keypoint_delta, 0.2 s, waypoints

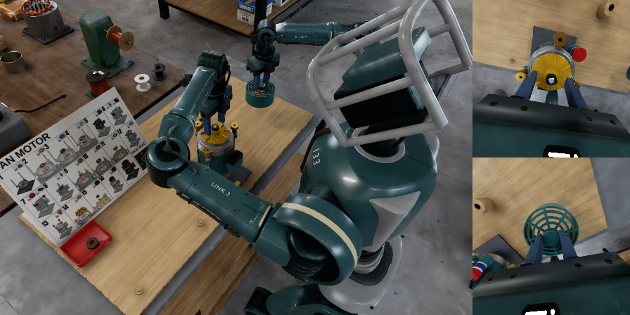R 110 786 1026, 0 100 1, 80 0 60, 31. L -46 715 739, 0 100 1, 59 0 81, 55. Base. Camera 979, 2 76 65, 100 -3 0

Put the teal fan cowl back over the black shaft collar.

R484460469525501519474501483 L499475492499500501500500500 B500500500
